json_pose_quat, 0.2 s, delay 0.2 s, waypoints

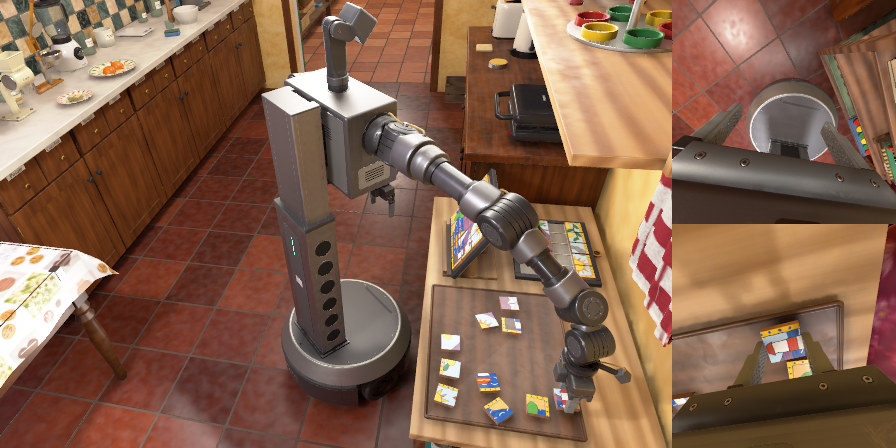R 86 -882 760, 0 -1 -100, -69 -73 0, 49. L 294 116 643, 0 0 -100, 0 -100 0, 110. Base. Camera -652 -1136 1826, 39 68 -63, 83 -55 -7
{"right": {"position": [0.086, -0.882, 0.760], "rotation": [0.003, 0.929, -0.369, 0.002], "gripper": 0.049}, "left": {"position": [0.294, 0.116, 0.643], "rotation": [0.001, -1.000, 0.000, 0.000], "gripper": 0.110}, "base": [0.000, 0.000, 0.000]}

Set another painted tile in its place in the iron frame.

{"right": {"position": [0.153, -0.816, 0.788], "rotation": [0.002, 0.868, -0.497, -0.001], "gripper": 0.039}, "left": {"position": [0.295, 0.116, 0.643]}, "base": [0.000, 0.000, 0.001]}
